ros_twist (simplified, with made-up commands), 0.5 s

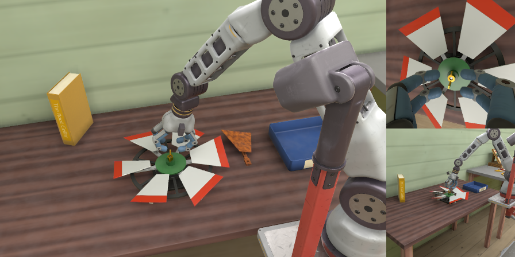R 711 392 123, 14 24 -96, 0 -97 -25, 34, tips 18 -25 131, 18 25 131, -18 25 131, -18 -25 131. Base. Camera -147 470 884, 77 -13 -63, -20 -98 -4

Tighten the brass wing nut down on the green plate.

twist: {linear: {x: 0.003, y: -0.003, z: 0.004}, angular: {x: 0.03, y: -0.06, z: 0.05}}
gripper: {position: 0.027}
thumb: {thumb_x: 0.000, thumb_y: 0.023, thumb_z: 0.009}
index: {index_x: 0.000, index_y: -0.004, index_z: 0.013}
middle: {middle_x: 0.000, middle_y: -0.005, middle_z: 0.013}
ring: {ring_x: 0.000, ring_y: 0.003, ring_z: 0.013}
cmd_vel: {linear: {x: 0.000, y: 0.000}, angular: {z: 0.000}}
